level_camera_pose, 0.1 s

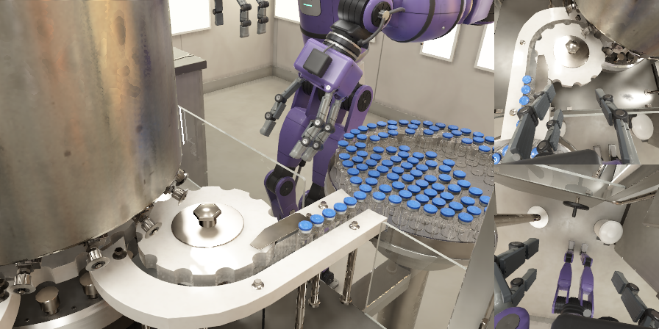R -30 275 1155, 0 100 0, -63 0 78, 128. L 69 352 700, -51 82 -26, -73 -24 64, 70. Camera 1443, 0 50 86, 100 0 0
R493569539500600500437500578128 L517588425449582474427476564070

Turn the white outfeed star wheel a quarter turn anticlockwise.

R492569539 L511594425449582475429476566030
